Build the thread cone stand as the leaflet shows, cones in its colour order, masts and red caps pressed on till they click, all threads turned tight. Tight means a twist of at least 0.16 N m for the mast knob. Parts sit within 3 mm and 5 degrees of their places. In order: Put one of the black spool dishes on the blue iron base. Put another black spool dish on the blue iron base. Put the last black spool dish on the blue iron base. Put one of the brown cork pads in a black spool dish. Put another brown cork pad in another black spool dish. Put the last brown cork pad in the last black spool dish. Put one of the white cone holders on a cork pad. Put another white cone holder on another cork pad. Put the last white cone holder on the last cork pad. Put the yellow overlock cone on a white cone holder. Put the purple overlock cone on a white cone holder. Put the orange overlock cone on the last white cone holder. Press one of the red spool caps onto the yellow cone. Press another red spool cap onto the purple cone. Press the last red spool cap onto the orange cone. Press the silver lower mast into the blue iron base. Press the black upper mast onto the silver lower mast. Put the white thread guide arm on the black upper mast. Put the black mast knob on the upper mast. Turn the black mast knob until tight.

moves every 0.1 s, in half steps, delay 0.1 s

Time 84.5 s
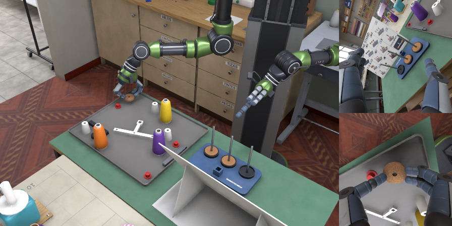C540 R451734566499600500587501549034t500474629i512526631m488526631e552676587 L568701501433529432486586549126t500575645i512426647m488426647e688668564

R502408500
R502408500
R506410495500498500500
R526420479502490498500
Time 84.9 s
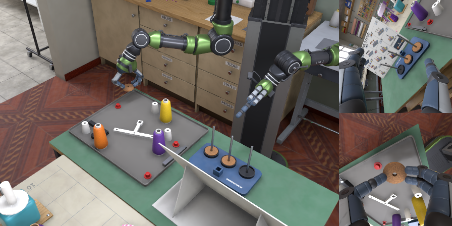C540 R451718566499600500587501549034t500474629i512526631m488526631e551676587 L568701501433528432486586549126t500575645i512426647m488426647e688668564

R549436456502478498500
R581454429500466498500
R602468408500454500500
R615476397498448500500
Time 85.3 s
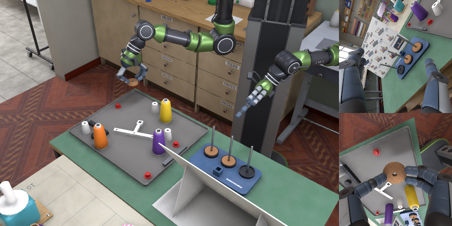C540 R461710556500600500579500562034t500474629i512526631m488526631e556676588 L568701501433529432486586549126t500575645i512426647m488426647e688668564

R621480394500442500500
R623482392498440498500
R622482390500438498500
R622482390498436498500
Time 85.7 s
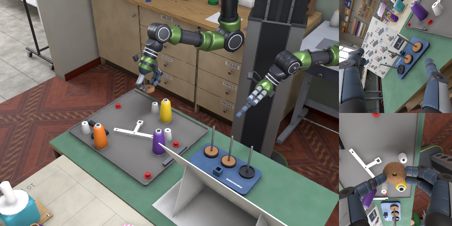C540 R481707538499600501554500584034t500474629i512526631m488526631e563675594 L569701501433528432486586549126t500575645i512426647m488426647e688668564

R620482390498434498500
R622482390498434498500
R622482390498434498500
R622482390498432498500
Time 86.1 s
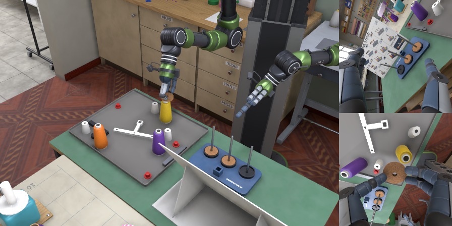C540 R503704518499600501516499599034t500474629i512526631m488526631e560675598 L569701501433528432486586549126t500575645i512426647m488426647e688668564

R622482390500432498500
R622482390500432496500
R622482388500432496500
R622480388498434496500
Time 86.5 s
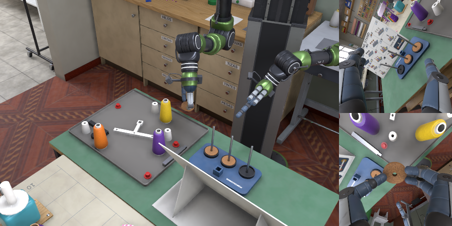C540 R520701502499600501482499598034t500474629i512526631m488526631e552676592 L569701501433529432486586549126t500575645i512426647m488426647e688668564

R622480388498434498500
R622480390498436498500
R622482390500436498500
R622482388500438498500
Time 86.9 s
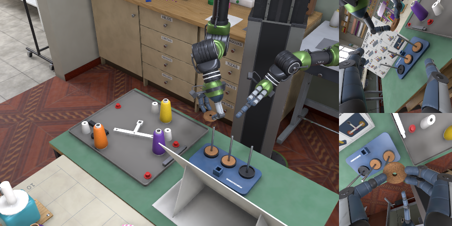C540 R539699484499600501448499585034t500474629i512526631m488526631e547675577 L569701501433529432486586549126t500575645i512426647m488426647e688668564

R622480388500440498500
R622482390498442498500
R617488396498446496500
R599508412498456496500
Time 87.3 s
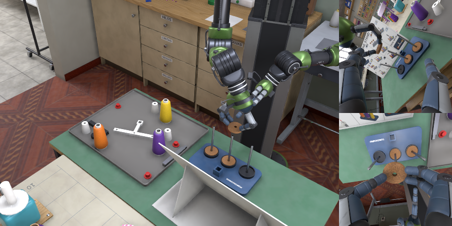C540 R561696464499600501421499561034t500474629i512526631m488526631e548671557 L569701501433529432486586549126t500575645i512426647m488426647e688668564

R573530433500468498500
R544544461500482498500
R520542482
R506528495
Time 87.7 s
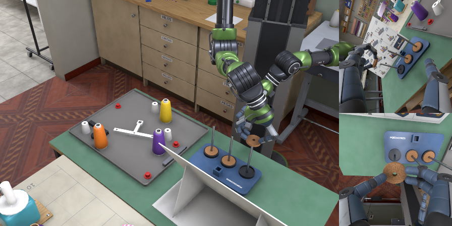C540 R569702457499600501415499552034t500474629i512526631m488526631e551668549 L569701501433528432486586549126t500575645i512426647m488426647e688668564

hold
hold
R500500502498500500500
hold
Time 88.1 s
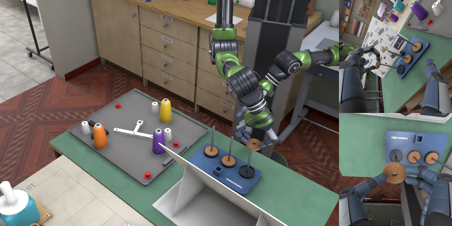C540 R569704457500600500414500552034t500474629i512526631m488526631e551668549 L569701501433529432486586549126t500575645i512426647m488426647e688668564

hold
R498500502
R496502504
R495506507
R495512507
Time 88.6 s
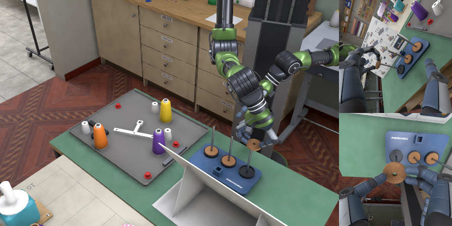C540 R569704457500600500414500552034t500474629i512526631m488526631e550668550 L569701501433529432486586549126t500575645i512426647m488426647e688668564

R497522506
R496532504
R498542502504500498500
R498550500510500497500
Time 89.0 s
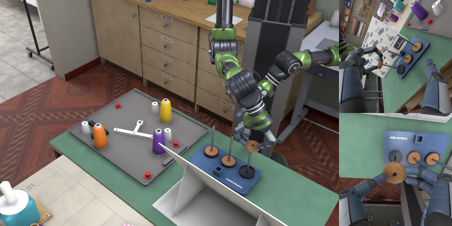C540 R568708457500600500414500552034t500474629i512526631m488526631e550669551 L569701501433529432486586549126t500575645i512426647m488426647e688668564

R500556500521500494500
R498556498531500490500
R498554496539500488500
R498552496541500485500
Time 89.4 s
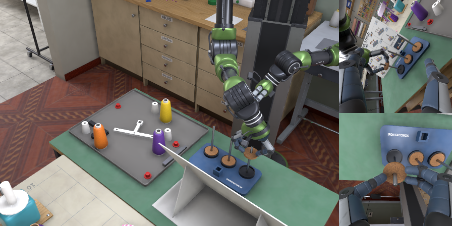C540 R568718457505599516414496551034t500474629i512526631m488526631e549666544 L569701501433529432486586549126t500575645i512426647m488426647e688668564

R500556498537500488500
R500560498531500490500
R500568500519500494500
R498572502t500504499i500494498
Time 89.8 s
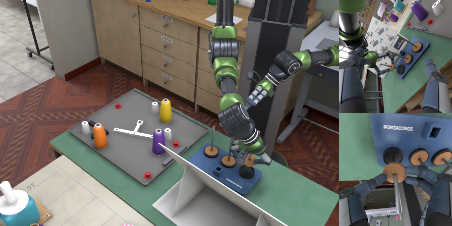C540 R568726457510594533414492550034t500475629i512526631m488526631e548658532 L569701501433528432486586549126t500575645i512426647m488426647e688668564

R498562502
R498548504
R500528502
hold
